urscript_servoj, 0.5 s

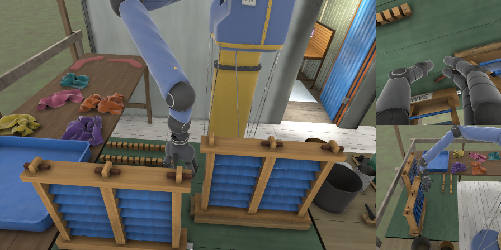R joints 86 38 -116 79 -62 5 61, 835 -337 921, -4 3 -100, 33 95 2, 22, tips 0 -23 176, 15 22 178, -15 21 178. Torso joints 929. Base. Camera 1441 -305 1613, -81 -2 -59, -5 100 4
servoj([1.5024, 0.6628, -2.0261, 1.3753, -1.0822, 0.0840, 1.0653])
rq_move(218)
set_thumb([0.000, -0.023, 0.176])
set_index([0.015, 0.022, 0.178])
set_middle([-0.015, 0.021, 0.178])
set_torso([0.929])
set_base([0.000, 0.000, 0.0000])

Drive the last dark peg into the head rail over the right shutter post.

servoj([1.4211, 0.6256, -1.9540, 1.2384, -1.0650, 0.0567, 1.3418])
set_thumb([0.000, -0.023, 0.177])
set_index([0.015, 0.021, 0.178])
set_middle([-0.015, 0.022, 0.178])
set_base([0.000, 0.000, -0.0002])
